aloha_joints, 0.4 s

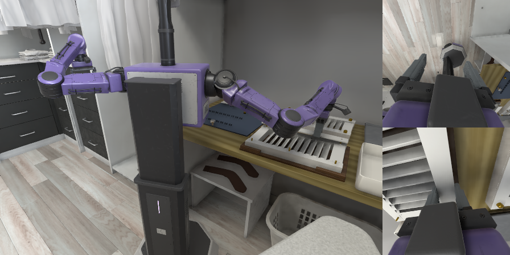R joints 135 127 65 92 -67 -131 -52, 240 -686 76, 1 2 -100, 93 -38 0, 40. L joints 89 141 121 125 -6 -153 103, 147 535 290, 0 0 -100, 77 -64 0, 94. Torso joints 807. Base. Camera -827 -352 528, 88 26 -40, 27 -96 -2
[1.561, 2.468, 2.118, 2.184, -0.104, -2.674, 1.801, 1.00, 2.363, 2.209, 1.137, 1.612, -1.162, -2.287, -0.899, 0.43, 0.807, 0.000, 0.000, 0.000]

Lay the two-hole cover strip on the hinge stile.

[1.561, 2.468, 2.118, 2.184, -0.104, -2.674, 1.801, 1.00, 2.369, 2.213, 1.129, 1.609, -1.174, -2.276, -0.910, 0.32, 0.807, 0.000, 0.000, 0.000]
